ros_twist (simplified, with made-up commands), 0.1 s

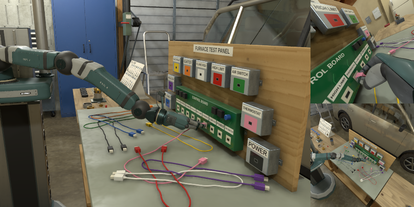R 506 758 64, -10 95 -29, 100 9 -4, 1, tips 14 39 122, 15 65 126, 7 45 63. Base. Camera 1405 291 395, -92 29 -24, 30 95 0

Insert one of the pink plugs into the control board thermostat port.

twist: {linear: {x: 0.021, y: -0.026, z: 0.004}, angular: {x: 0.00, y: 0.00, z: -0.05}}
gripper: {position: 0.000}
thumb: {thumb_x: 0.000, thumb_y: 0.000, thumb_z: 0.000}
index: {index_x: 0.000, index_y: 0.000, index_z: 0.000}
middle: {middle_x: 0.000, middle_y: 0.000, middle_z: 0.000}
cmd_vel: {linear: {x: -0.001, y: 0.000}, angular: {z: 0.01}}
